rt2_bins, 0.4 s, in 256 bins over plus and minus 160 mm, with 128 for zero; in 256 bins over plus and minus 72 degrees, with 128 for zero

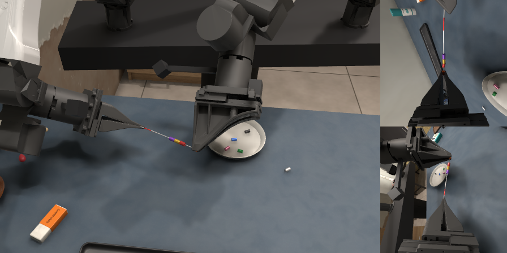R 443 -228 71, -15 86 -49, 64 -29 -71, 0. L 502 -126 84, 78 -17 -60, -54 28 -79, 5. Camera 913 -154 525, -72 3 -70, 3 100 1

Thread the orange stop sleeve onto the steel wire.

0 128 128 128 128 128 128 255 128 128 128 128 128 128 255
